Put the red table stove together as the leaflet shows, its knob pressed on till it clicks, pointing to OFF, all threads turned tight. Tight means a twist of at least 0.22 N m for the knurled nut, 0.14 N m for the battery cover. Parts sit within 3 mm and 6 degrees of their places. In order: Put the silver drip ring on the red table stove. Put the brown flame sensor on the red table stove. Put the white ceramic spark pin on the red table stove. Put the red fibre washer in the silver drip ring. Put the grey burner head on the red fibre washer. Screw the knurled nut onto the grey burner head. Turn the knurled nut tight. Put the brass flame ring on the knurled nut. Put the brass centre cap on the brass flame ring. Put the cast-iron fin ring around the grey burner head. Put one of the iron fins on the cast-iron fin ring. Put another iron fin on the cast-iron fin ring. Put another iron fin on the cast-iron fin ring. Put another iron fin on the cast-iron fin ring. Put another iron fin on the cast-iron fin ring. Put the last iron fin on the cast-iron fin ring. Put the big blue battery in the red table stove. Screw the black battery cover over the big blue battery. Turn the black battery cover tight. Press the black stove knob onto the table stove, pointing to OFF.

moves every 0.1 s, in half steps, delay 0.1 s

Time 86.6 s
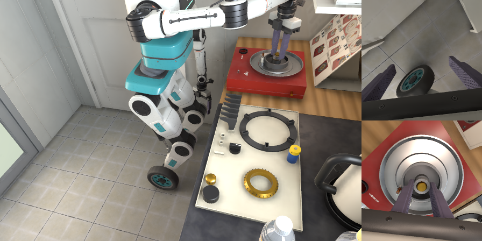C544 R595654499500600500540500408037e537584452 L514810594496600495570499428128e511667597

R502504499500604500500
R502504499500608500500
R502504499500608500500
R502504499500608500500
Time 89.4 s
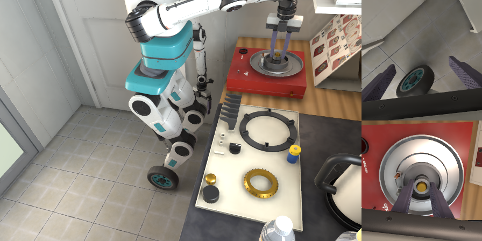C544 R595654499500600500587500451037e535571458 L514810594496600495570499428128e511667597

hold
R500502500
hold
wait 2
R500500500500456500500
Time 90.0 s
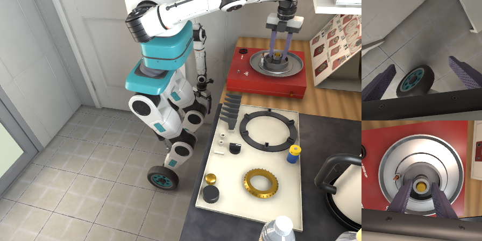C544 R596655499500600500585500447046e535571458 L514810594496600495570499428128e511667597

R500500500500410500500
R500500500500396500500
R500500500500396500500
R500500500500396500500
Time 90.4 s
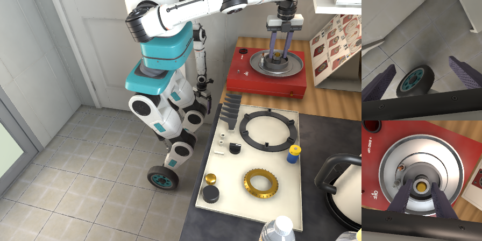C544 R595654499500600500600500509046e535574456 L514810594496600495570499428128e511667597

R500500500500396500500
R500500500500396500500
R500500500500396500500
R500500500500396500500
